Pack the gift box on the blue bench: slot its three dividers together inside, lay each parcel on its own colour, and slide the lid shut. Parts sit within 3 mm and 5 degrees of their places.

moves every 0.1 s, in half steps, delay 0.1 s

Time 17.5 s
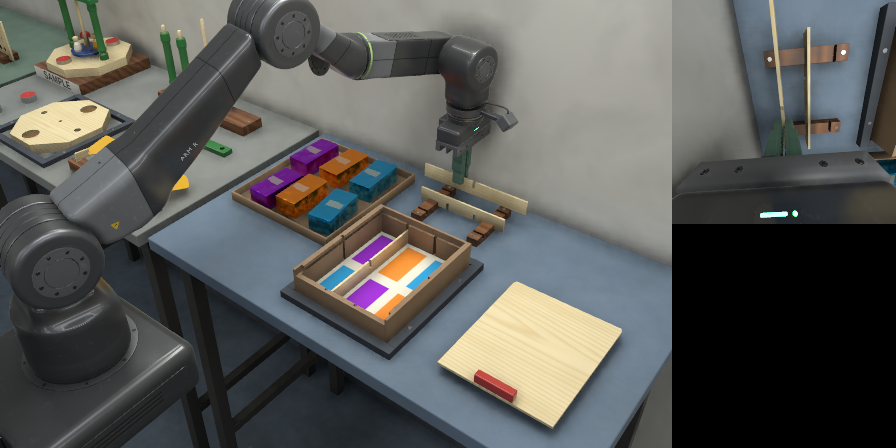C537 R553675524500600500435500424003e475584486

R461452434500456500500
R447474412500442500500
R439490400500434500500
R438498396500432500500
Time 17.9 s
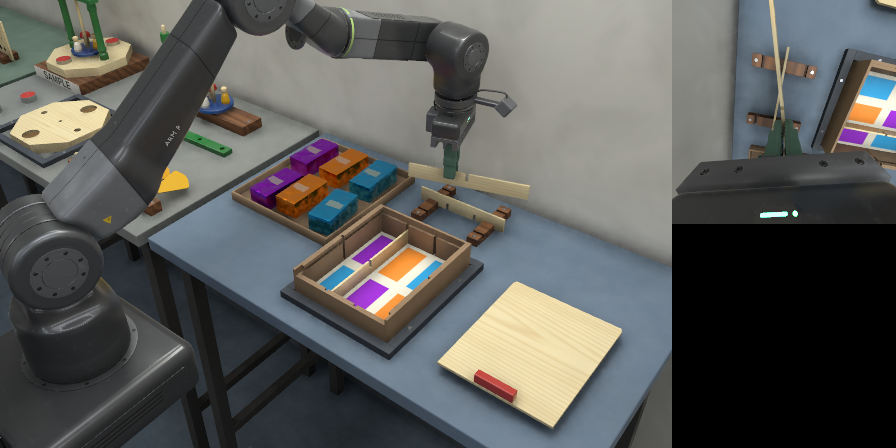C537 R545669510500600500464500407003e469571478

R439498395500432500500
R438496396499430501500
R436498395497430500500
R438498396499430499500
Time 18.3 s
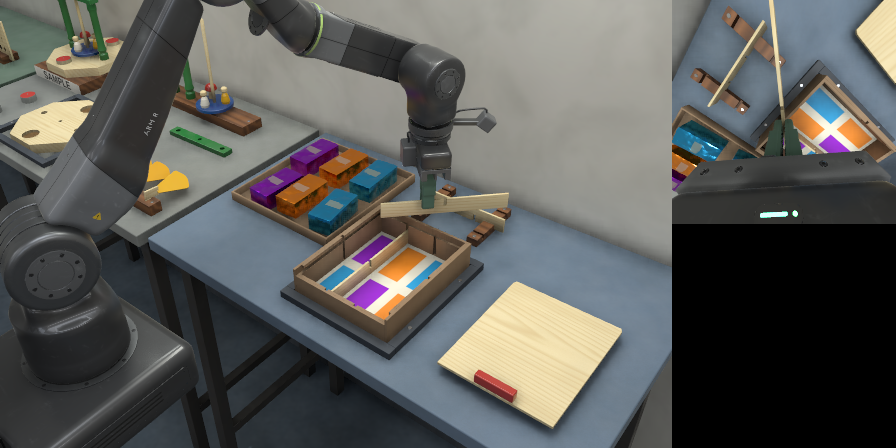C537 R530669485500600500521500402003e459554463

R439496397500430500500
R443496405499436501500
R449498416497444500500
R460502436499454499500
